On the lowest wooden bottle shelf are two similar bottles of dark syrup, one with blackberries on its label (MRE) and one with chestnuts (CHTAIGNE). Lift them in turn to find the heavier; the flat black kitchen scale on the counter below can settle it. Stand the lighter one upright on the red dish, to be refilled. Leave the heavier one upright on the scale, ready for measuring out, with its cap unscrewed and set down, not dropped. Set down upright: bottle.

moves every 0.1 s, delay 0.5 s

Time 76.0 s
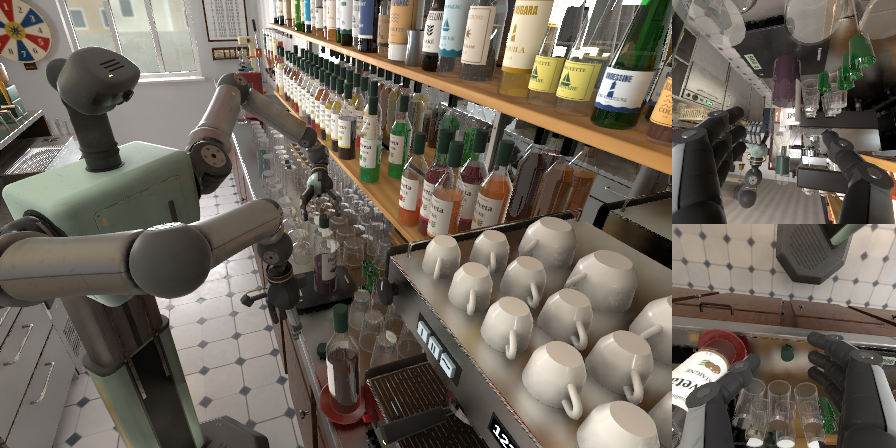C530 R469671419507600503450501587055t500463645i523535647m500536646r477535647e444572352 L485653528507558419600499507089t500555645i523447647m500448647r477447647e415560558

hold
hold
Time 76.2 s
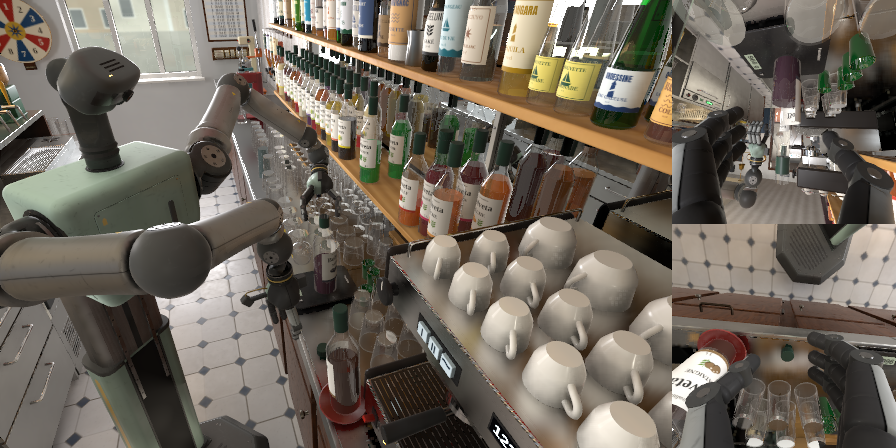C530 R469671419507600503450501587055t500463645i523535647m500536646r477535647e444572352 L485653528507558419600499507089t500555645i523447647m500448647r477447647e415560558

done
